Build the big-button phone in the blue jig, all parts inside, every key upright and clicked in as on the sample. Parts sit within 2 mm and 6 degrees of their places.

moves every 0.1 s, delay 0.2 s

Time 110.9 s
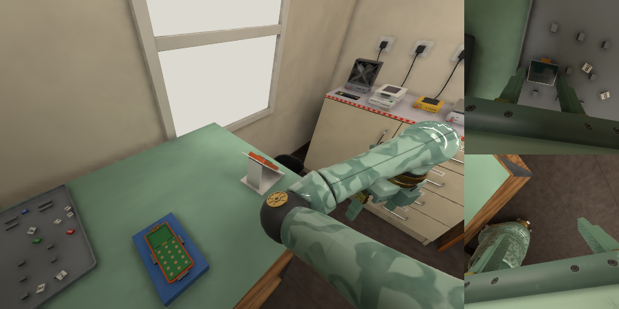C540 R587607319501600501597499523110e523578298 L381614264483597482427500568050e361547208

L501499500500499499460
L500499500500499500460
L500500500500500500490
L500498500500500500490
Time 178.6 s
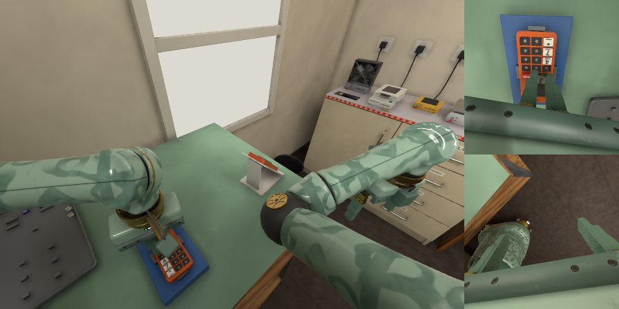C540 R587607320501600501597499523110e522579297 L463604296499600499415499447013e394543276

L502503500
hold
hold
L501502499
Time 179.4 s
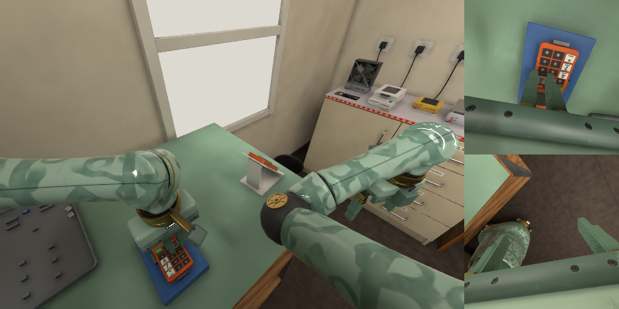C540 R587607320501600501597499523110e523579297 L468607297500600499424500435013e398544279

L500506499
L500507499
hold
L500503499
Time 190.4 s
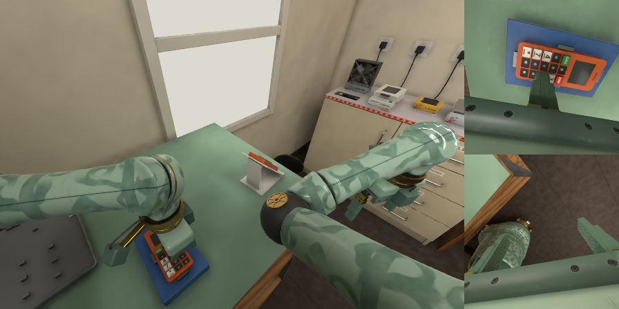C540 R587607320501600501597499523110e523579298 L470607295500600501437500577000e399553279

L500501499
L500501499499500500500
hold
hold
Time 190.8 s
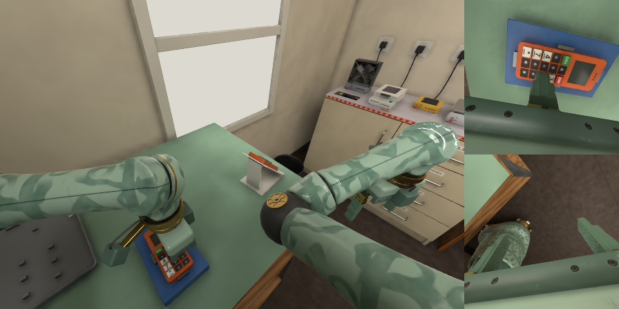C540 R587607320501600501597499523110e523579298 L470607295500600500437500577000e399553278

L498496499
L494492498
L481494497
L466498494
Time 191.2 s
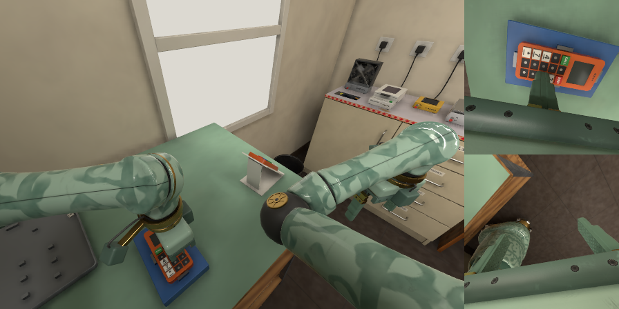C540 R587607320501600501597499523110e523578297 L469606295500600500437500577000e399552278

L450499491500499500500e460503466
L440499488500499500527e454504454
L436500485500499501500
L437500484500498501500
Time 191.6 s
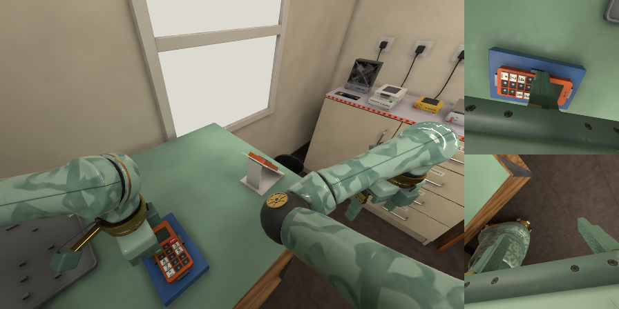C540 R587607320501600501597499523110e523578298 L452605292501600500436500577000e386552269

L438500481
L437500479499498500500
L437500477499497501500
L439499475500497501500
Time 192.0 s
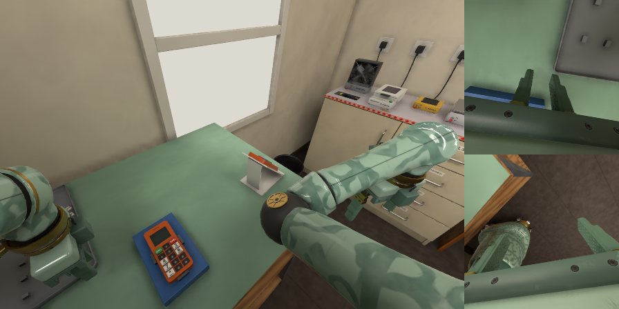C540 R587607320501600501597499523110e523579298 L421605284501600500434501575027e365551236

L441499473500497501500
L442500471
L442500469500498501500
L442500467500498500500
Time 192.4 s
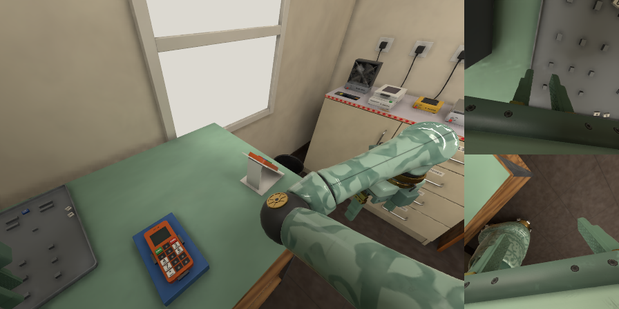C540 R587607320501600501597499523110e523579298 L397605275500600500431500573027e361547215

L444499465500498500500
L445499463
L450500463499499501500e513492465
L454502464e512496472
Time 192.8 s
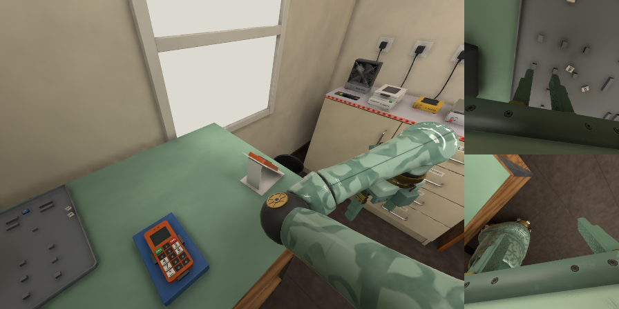C540 R587607320501600501597499523110e523579298 L372605260501600500429500571027e364539191

L464509471500499501500e509499481
L476516480
L488516489
L496511496
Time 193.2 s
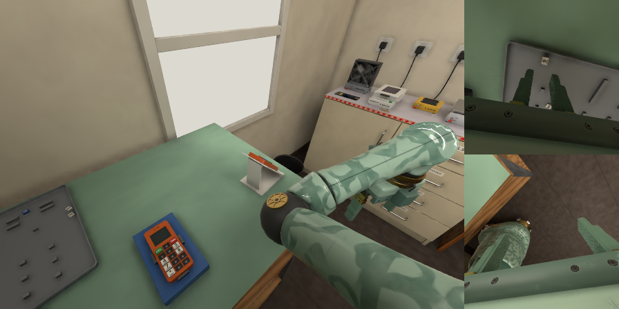C540 R587607320501600501597499523110e523579298 L354608247501600500428500570027e369537178

L499505499
hold
hold
hold
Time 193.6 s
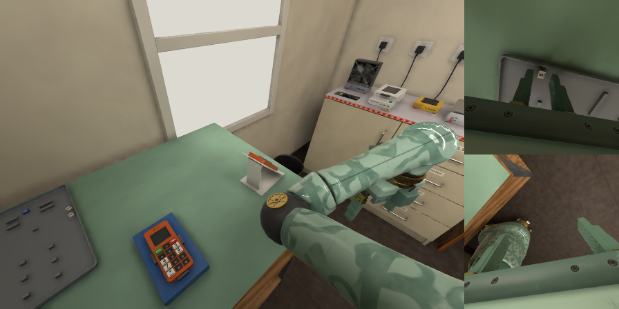C540 R587607320501600501597499523110e523579298 L352612245500600500428500570027e370537177

hold
hold
L501500501
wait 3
L500503500500500500491
L500507500
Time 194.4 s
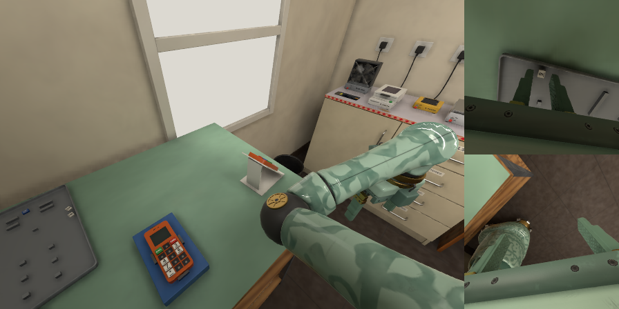C540 R587607320501600501597499523110e523579298 L352612245500600500428500570027e370537177

L500507500
L501505499
L501502499
L500500500500500500482
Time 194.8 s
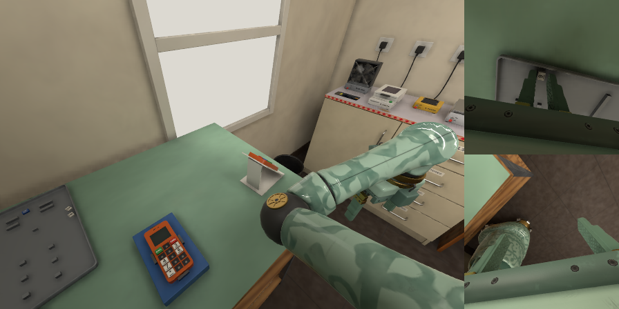C540 R587607320501600501597499523110e523579298 L352615245500600500428500570018e369537178

L500500500
hold
hold
L500498499
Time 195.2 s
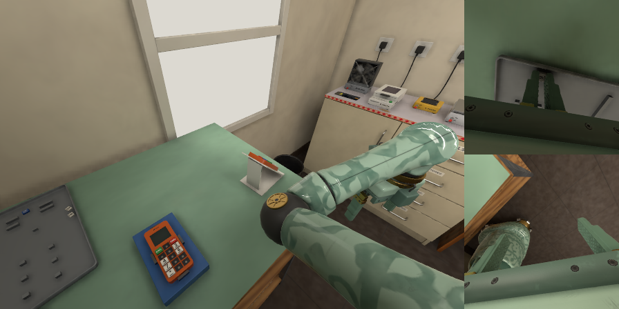C540 R587607320501600501597499523110e523579298 L352615245500600500428500570010e369537178

L500491500500501500500
L503482502500502500500
L511475508500509500500
L520474517500517500500
L531483527500527500500
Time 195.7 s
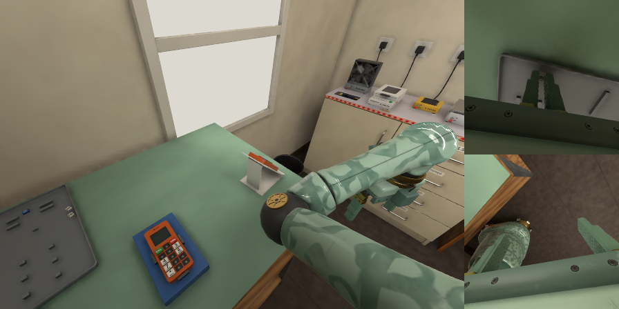C540 R587607320501600501597499523110e523579298 L352611246500600500429500571010e370537177

L542494534500537499500
L548499536500542499500
L550499536500543500500
L552499534500543500500
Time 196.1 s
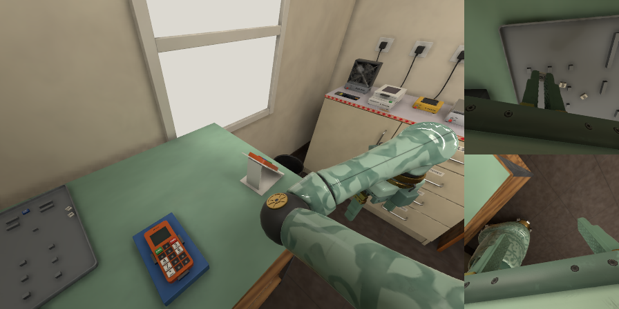C540 R587607320501600501597499523110e523579298 L365604256500600500463500593010e366538184

L553500531500543500500
L554500529500543500500
L554500527500542499500e499513554
L555499525501543499500e504510556
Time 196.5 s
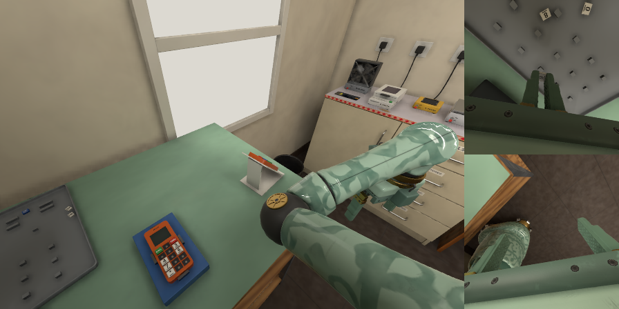C540 R587607320501600501597499523110e523579298 L388604271499600500528501596010e362544204

L556499523501543499500e508511556
L557500520500543499500e514510559
L558500518500543500500e520511560
L558499516500543500500
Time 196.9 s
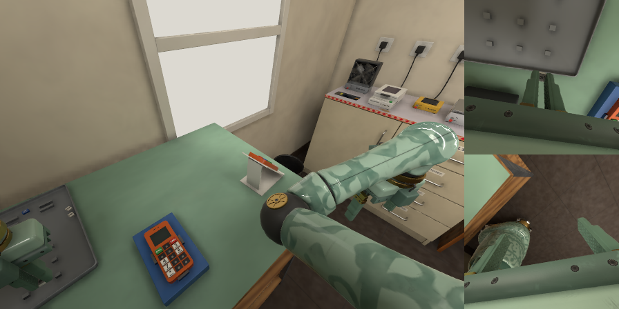C540 R587607320501600501597499523110e523579297 L413604282500600500581500558010e363549229

L559499514500543499500
L559499512500542499500
L560500510500542499500
L559500508501540499500
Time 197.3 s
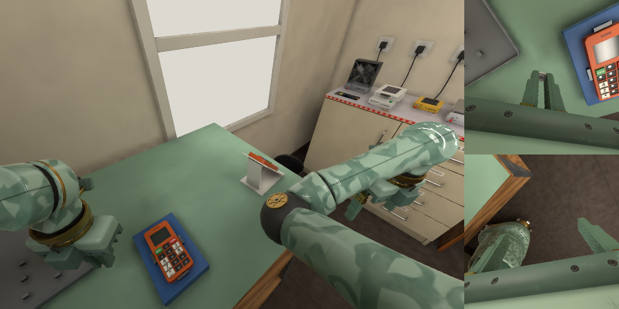C540 R587607320501600501597499523110e523579297 L439604289500600499600500494010e375554255

L554500505501536499500
L542500502500528499500
L529500501500520499500
L515503501500511499500
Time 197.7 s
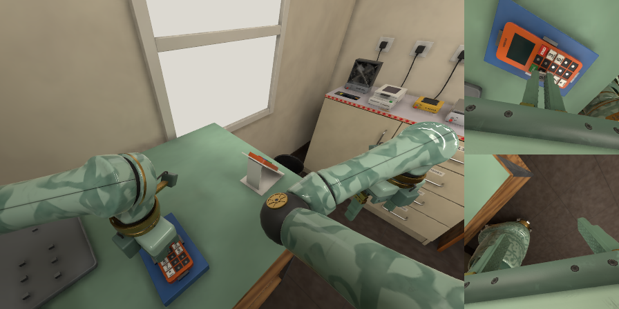C540 R587607320501600501597499523110e523579297 L464604292500600500578500438010e394558274

L506505500
L501503500500500500500
hold
hold
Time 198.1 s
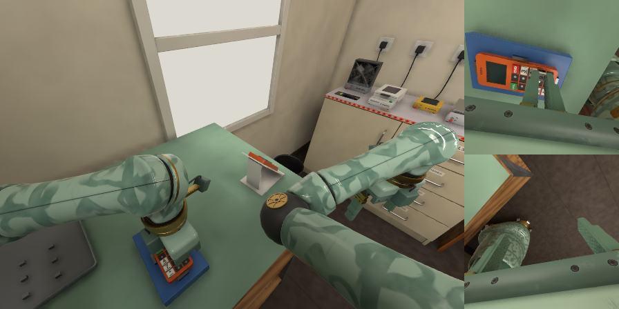C540 R587607320501600501597499523110e523579297 L473605293501600499565499424010e402561278

hold
hold
L500500499
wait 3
L499502499500502500500
L499504499500503500500
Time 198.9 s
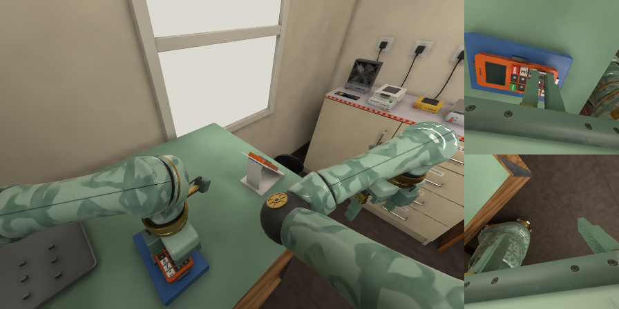C540 R587607320501600501597499523110e523579298 L472605293500600499565499424010e402561278

L499503499
L500502500
hold
L500500499500500500510
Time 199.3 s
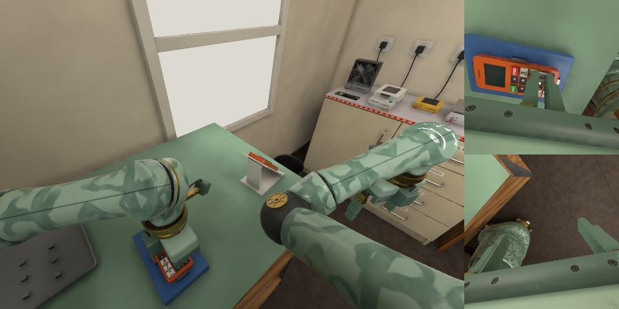C540 R587607320501600501597499523110e523579298 L472607292500600499563499422010e401562278

L500499499500500500506
hold
L500500500
hold
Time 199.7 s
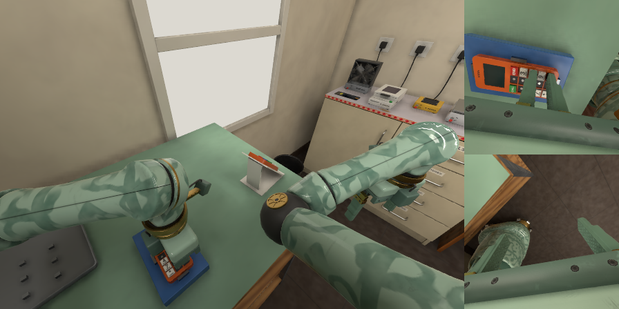C540 R587607320501600501597499523110e523579298 L472607292500600499563499422016e401562278

L500497499
L500495499501500500484
hold
L501499500
L501501500
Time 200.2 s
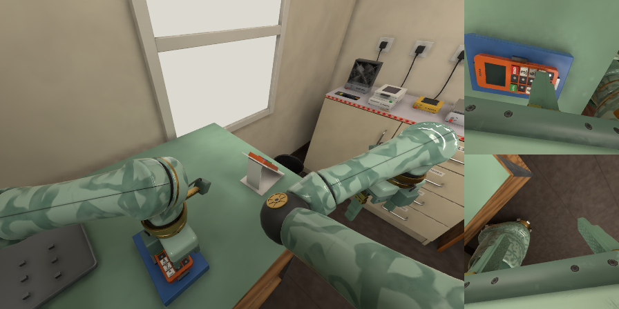C540 R587607320501600501597499523110e523579298 L472606292500600500563500422000e401561278

L500503500
L500506499
L500507499e501510497
L500506499
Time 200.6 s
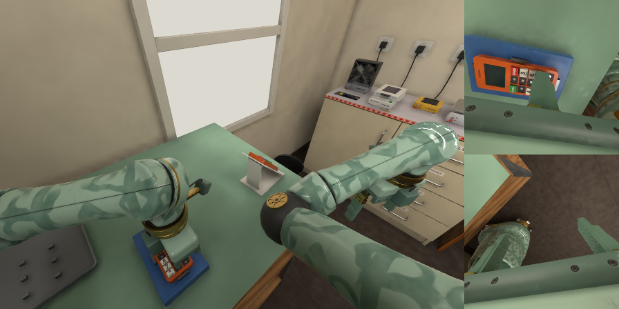C540 R587607320501600501597499523110e523579298 L472607293500600500563500422000e402562278

hold
L500503499
L500501499
hold
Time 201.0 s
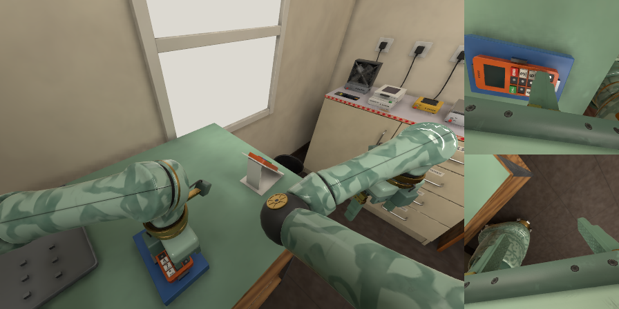C540 R587608320501600501597499523110e523579298 L472607293500600500563500422000e402563278

hold
L499496500
L496492500
L486493504500499500500
L475497508500497500531
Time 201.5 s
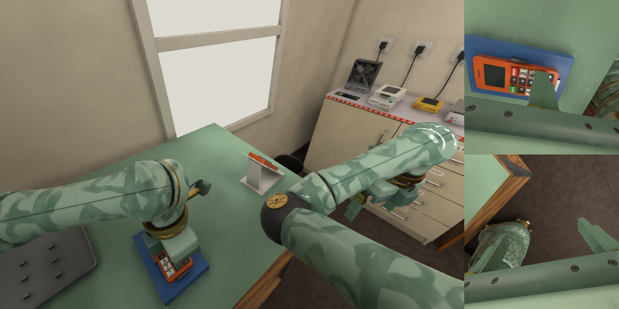C540 R587607320501600501597499523110e523579297 L472607293500600500563500422000e402563278

L461500512500495500500
L450500516500493500500
L445499518500491500500
L443499519500489500500
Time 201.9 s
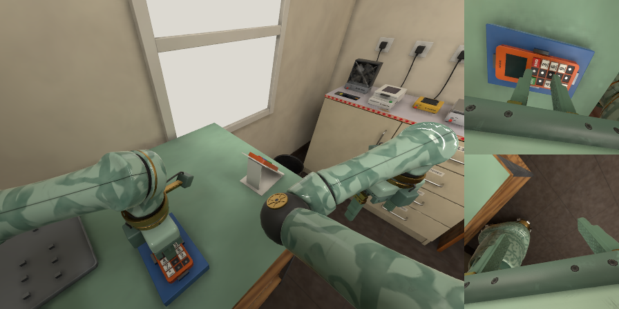C540 R587607320501600501597499523110e523579297 L458605297501600500567500426031e389561269

L444500518500487500500
L443500518500487501500e481501476
L442500518500487501500
L443499518500487501500
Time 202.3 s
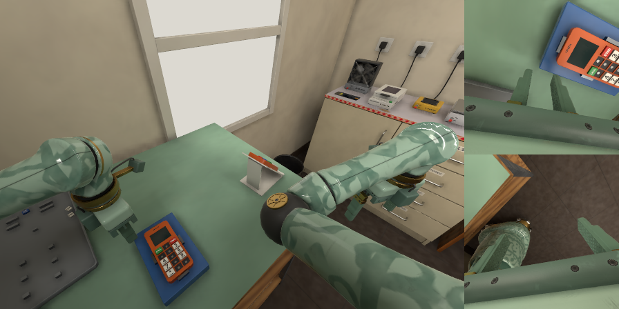C540 R587607320501600501597499523110e523579297 L437605305501600500578499437031e380561260

L443499518500489501500
L444499519501491500500
L447501518501492500500
L454504515500494501500
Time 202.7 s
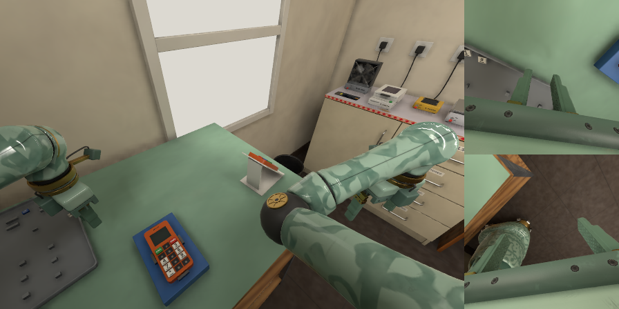C540 R587607320501600501597499523110e523579298 L411605313501600499588499452031e374560252

L466510511500496501500
L478516508501497501500
L489515504
L497510502
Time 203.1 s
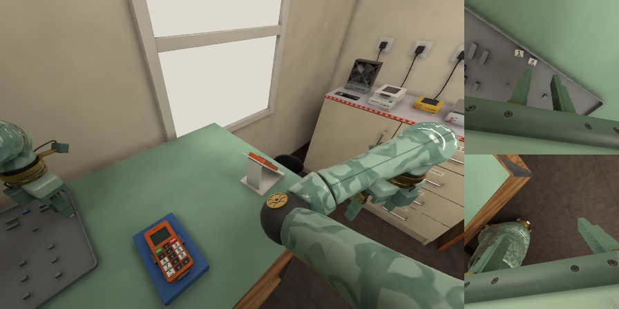C540 R587607320501600501597499523110e523579297 L391607320501600499592498461031e374561250

hold
L502501500
hold
hold
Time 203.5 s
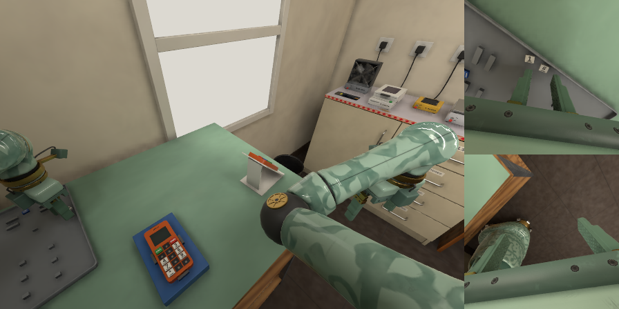C540 R587607320501600501597499523110e523579298 L388612322501600500593499462031e374564250

hold
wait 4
L501503499500500500491
L501507499
L500507500
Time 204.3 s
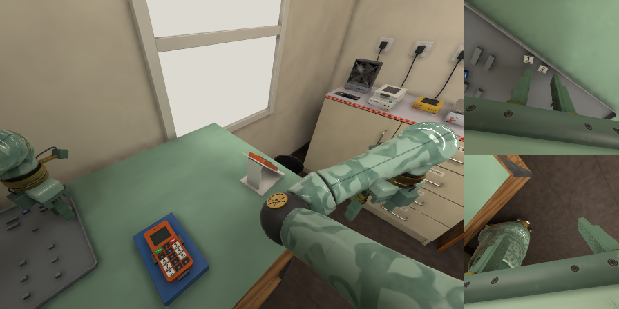C540 R587607320501600501597499523110e523579297 L388612322500600500593500462031e374564250

L500505500
L500503499
L500501499500500500478
hold
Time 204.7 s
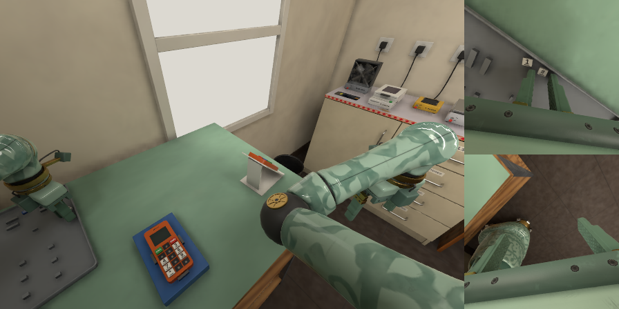C540 R587607320501600501597499523110e523579297 L389615322500600500593500462022e375565250

hold
hold
L500498500
L501490499
L504481498
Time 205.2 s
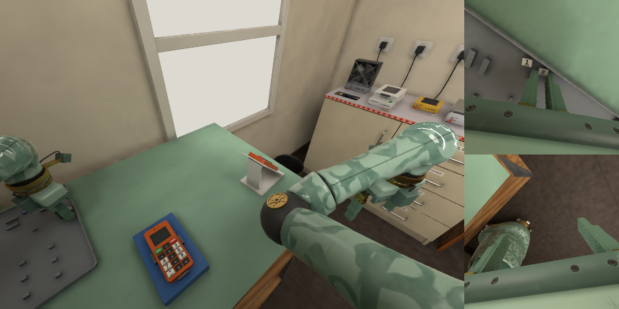C540 R587607320501600501597499523110e523579297 L388616321500600500593499462013e375565250

L513475495500497500500
L525474491500493500500
L539481485500489500500
L551492481499485500500
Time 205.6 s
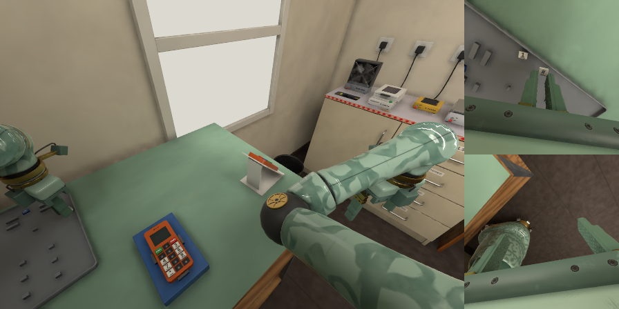C540 R587607320501600501597499523110e523579297 L392607320500600500594500465013e374562250

L557499479499481499500
L559500478500477499500
L560500478500475499500
L560500478499474499500
